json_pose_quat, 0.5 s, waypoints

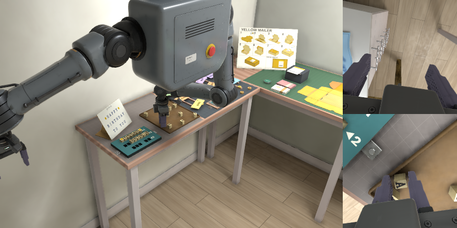R 335 -233 31, 0 0 -100, 86 -52 0, 29. L 338 526 185, 0 0 -100, 0 -100 0, 94. Base. Camera -710 743 977, 60 -60 -53, -71 -71 0
{"right": {"position": [0.335, -0.233, 0.031], "rotation": [0.001, 0.871, 0.491, 0.001], "gripper": 0.029}, "left": {"position": [0.338, 0.526, 0.185], "rotation": [0.000, 1.000, 0.000, 0.000], "gripper": 0.094}, "base": [0.000, 0.000, 0.000]}

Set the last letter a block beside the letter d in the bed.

{"right": {"rotation": [0.001, 0.871, 0.492, 0.002], "gripper": 0.000}}
